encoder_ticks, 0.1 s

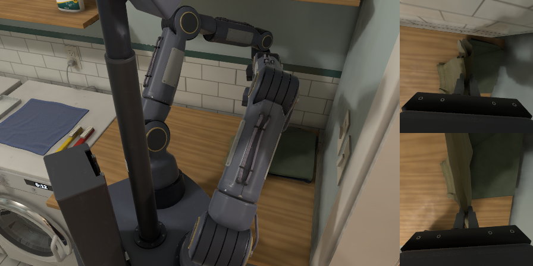R joints -44 59 2 64 -15 72 9, 446 172 212, -2 2 -100, 68 -73 -3, 7. L joints 11 35 5 75 -17 63 42, 574 296 211, 12 -13 -98, 68 -71 18, 8. Torso joints 594. Base. Camera -169 -532 927, 38 67 -64, 87 -49 -1
1544,2717,2073,2774,1879,2872,2152,7,2173,2449,2106,2896,1860,2759,2524,8,594,0,0,2048

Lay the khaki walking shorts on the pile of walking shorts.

1555,2721,2065,2777,1869,2865,2140,4,2154,2476,2101,2876,1852,2757,2541,8,594,0,0,2048
